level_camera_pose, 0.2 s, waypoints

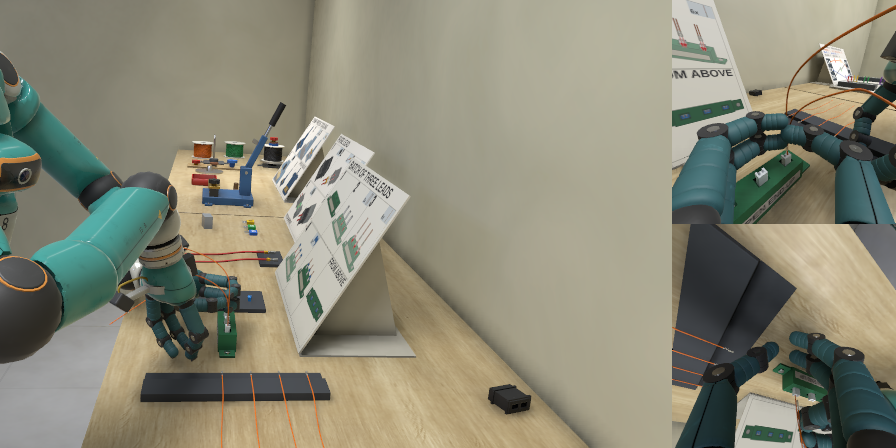R -184 403 896, 19 96 23, -76 0 65, 10, tips 0 -14 145, 12 14 146, -12 13 146. L -132 361 978, 84 0 -55, -55 4 -84, 0, tips 0 5 128, 12 -4 131, -12 -3 131. Base. Camera 435, 2 22 98, 100 -9 0
R454601474519596523424500565010t500500500i500500500m500500500 L467590495584500445445504416000t500500500i500500500m500500500 B500500500

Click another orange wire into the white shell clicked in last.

R454601474519596523424500565011m500499500 L467591495584501445445504416000t500497499i500503498m500503498
